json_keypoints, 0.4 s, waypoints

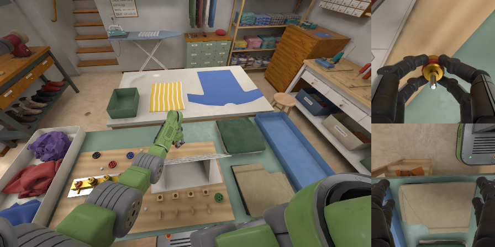R 106 -497 185, 0 0 -100, 0 100 0, 126, tips 18 -74 147, 18 74 147, -18 74 147, -18 -74 147. L 603 -1 69, 0 0 -100, 81 58 0, 13, tips 19 15 146, 18 -15 146, -18 -14 146, -18 13 146. Base. Camera 110 -10 852, 64 -6 -76, -10 -99 0
{"right": {"points": [105.7, -497.5, 305.3, 105.5, -570.4, 185.1, 105.6, -424.3, 185.4], "thumb": [18.4, -73.9, 146.7], "index": [18.4, 73.7, 146.7], "middle": [-18.4, 73.7, 146.7], "ring": [-18.4, -73.7, 146.7]}, "left": {"points": [602.6, -0.9, 189.5, 616.2, 8.8, 69.5, 589.1, -10.8, 69.5], "thumb": [18.8, 14.8, 145.9], "index": [18.4, -14.6, 145.5], "middle": [-18.4, -13.9, 146.2], "ring": [-18.4, 13.1, 146.0]}, "base": [0.0, 0.0, 0.000]}

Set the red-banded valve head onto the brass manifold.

{"right": {"points": [105.8, -497.0, 305.4, 105.7, -570.0, 185.4, 105.8, -423.9, 185.4], "index": [18.4, 73.6, 146.7], "middle": [-18.4, 73.6, 146.7], "ring": [-18.4, -73.6, 146.7]}, "left": {"points": [631.8, 74.1, 207.8, 637.6, 82.0, 87.8, 625.7, 65.9, 87.8], "thumb": [17.9, 5.9, 142.9], "index": [18.4, -2.6, 140.5], "middle": [-18.4, 0.1, 140.2], "ring": [-18.4, -0.4, 141.2]}, "base": [0.2, 0.0, 0.000]}
